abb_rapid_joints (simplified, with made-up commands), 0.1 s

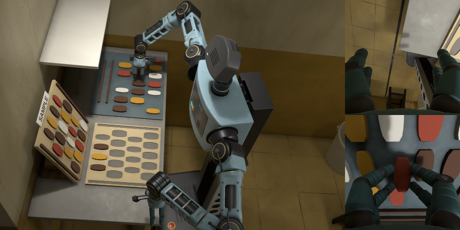R joints 55 101 -102 96 92 -44 -83, 256 -562 55, 0 0 -100, 21 98 0, 23, tips 19 -20 131, 19 20 131, -19 20 131, -19 -20 131. L joints 36 80 -55 136 -110 83 -35, 321 270 172, 0 0 -100, 0 -100 0, 112, tips 19 66 131, 19 -66 131, -19 -66 131, -19 66 131. Torso joints 798. Base. Camera 524 829 1628, -20 -55 -81, -97 20 11
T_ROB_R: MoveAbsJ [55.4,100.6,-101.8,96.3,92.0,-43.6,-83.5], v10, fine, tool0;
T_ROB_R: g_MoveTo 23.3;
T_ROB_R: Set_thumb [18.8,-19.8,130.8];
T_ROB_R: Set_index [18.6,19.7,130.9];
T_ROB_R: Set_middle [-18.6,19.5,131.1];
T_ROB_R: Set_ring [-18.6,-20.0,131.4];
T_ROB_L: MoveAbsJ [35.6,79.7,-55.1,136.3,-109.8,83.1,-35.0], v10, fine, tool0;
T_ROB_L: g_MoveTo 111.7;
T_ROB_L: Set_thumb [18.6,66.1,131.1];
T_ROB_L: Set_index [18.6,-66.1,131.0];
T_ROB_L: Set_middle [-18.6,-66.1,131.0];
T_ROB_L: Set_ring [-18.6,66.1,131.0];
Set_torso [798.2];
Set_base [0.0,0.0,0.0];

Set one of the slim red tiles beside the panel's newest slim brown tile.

T_ROB_R: MoveAbsJ [55.8,97.5,-97.8,103.3,83.8,-48.3,-69.9], v300, fine, tool0;
T_ROB_R: g_MoveTo 8.4;
T_ROB_R: Set_thumb [18.7,-13.5,128.9];
T_ROB_R: Set_index [18.6,9.0,127.6];
T_ROB_R: Set_middle [-18.6,8.7,127.7];
T_ROB_R: Set_ring [-18.6,-8.8,128.0];
T_ROB_L: MoveAbsJ [35.6,79.7,-55.1,136.3,-109.8,83.0,-35.1], v10, fine, tool0;
Set_base [-0.1,-0.2,0.0];
